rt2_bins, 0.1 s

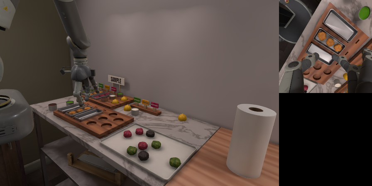R 428 199 103, 3 2 -100, 73 69 3, 40, tips 0 -33 176, 30 114 166, 0 31 178, -30 118 163. Base. Camera 85 -621 392, 63 73 -28, 76 -65 3

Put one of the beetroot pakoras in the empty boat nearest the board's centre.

0 132 109 129 128 127 123 187 128 128 128 128 129 127 128 128 128 128 128 128 128 128 128
